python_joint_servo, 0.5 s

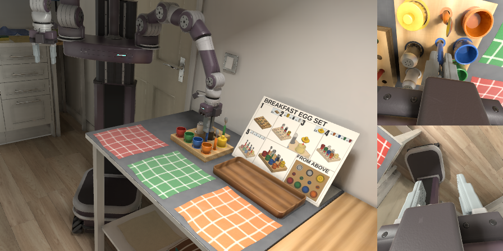R joints 8 -1 29 122 1 30 -8, 327 -221 1116, 0 1 -100, 0 -100 -1, 55. L joints 39 62 20 64 0 34 -2, 432 494 903, 0 0 -100, 61 -80 0, 11. Torso joints 850. Base. Camera 1655 275 1474, -90 10 -42, 6 99 11
right.servo_j([0.132, -0.015, 0.498, 2.133, 0.015, 0.528, -0.147])
right.gripper.move(0.055)
left.servo_j([0.689, 1.084, 0.356, 1.117, 0.003, 0.588, -0.040])
left.gripper.move(0.011)
torso.move(0.850)
base.move(0.000, 0.000, 0.000)

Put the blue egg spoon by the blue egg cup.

left.servo_j([0.689, 1.109, 0.358, 1.101, 0.003, 0.577, -0.040])
left.gripper.move(0.000)
